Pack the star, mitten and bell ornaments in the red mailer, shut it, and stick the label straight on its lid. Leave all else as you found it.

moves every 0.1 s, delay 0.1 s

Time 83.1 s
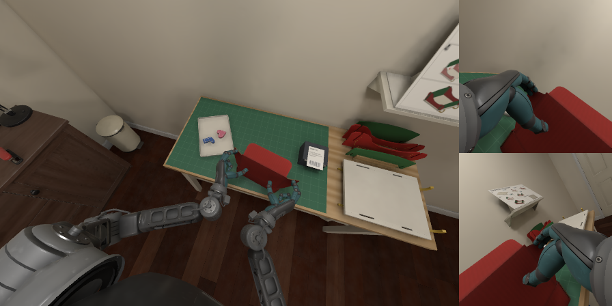C564 R549650287514528595598480492072t515504624i523590625m506590625r490540566e544649158 L510651312578529555551520417072t515497624i524410625m507410625r490460566e398643246

R496500512501491503500 L511499502498509498500
R496500512501489504500 L511500501497510498500
R498501513499491504500 L513501504495509499500
R500502514496494504500 L514501506494506501500
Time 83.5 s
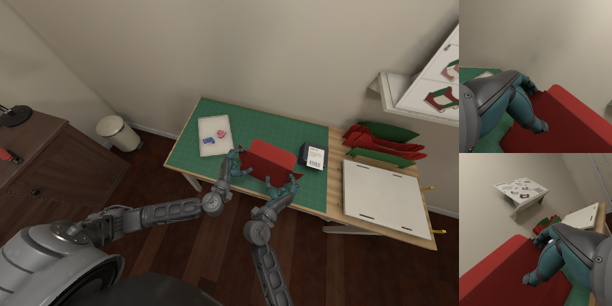C564 R548650293502528596599484503072t515504624i523591625m506590625r490540566e548649161 L515651312585528545542516411072t515497624i524409625m507410625r490460566e398643250

R500503515495497504500 L513502507494503503500
R499503514495498504500i501497501e506502515 L513503505495502503500
R498502509497498503500i500493501e509501511 L509503502497502502500i500506501
Ri500489502e505500504 Li500510501
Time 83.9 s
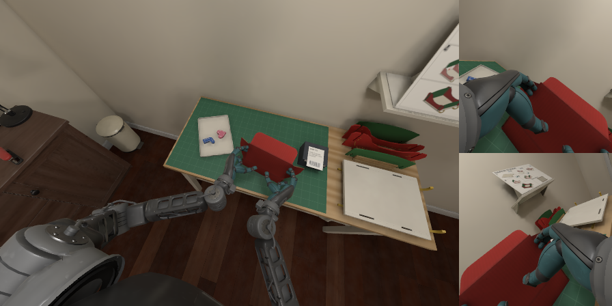C564 R548651299495533594599490508076t515504624i524598624m506590625r490540566e550650166 L521652315586533538537510408076t515497624i524402624m507410625r490460566e401643254

Ri500486502 L501502498499501500500i500513501
Ri500485502 Li500514502
Ri499483502 Li499516501
R498502499499499500500i499481502 L500502497i499517501
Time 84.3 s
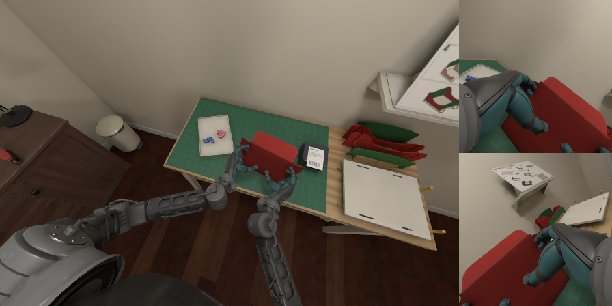C564 R548651299495534594599491509076t515503624i524599624m506590625r490540566e551650167 L521652316586534538537509408076t515497624i524402624m507410625r490460566e402643254

R502502488499500499500i499480501 L489502495500501501500i499519501
R508503477498500498500i499479501 L476503495501500502500i499519501
R520504474497503496500i499484500 L468503504502496505500i499515501e477489501
R534503479496506493500i500498500 L467503518504492507500i499501500e482490505
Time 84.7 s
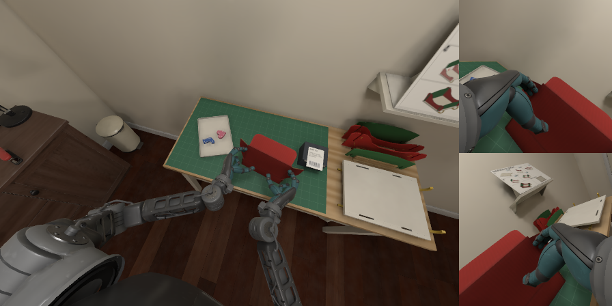C564 R550652295496535594599490508068t515503624i524583626m506590625r490540566e552649162 L516652314586534538537510408069t515497624i524417625m507410625r490460566e397642253

R541502488496507492500i500510500 L471502529506491508500i500491500e489492506
R543502492496508492500i500512500 L474503533506491508500i500489500e494495506
R543503496495508492500 L478503534505491507500e499497508
R543503501496507493500 L481503537504491507500
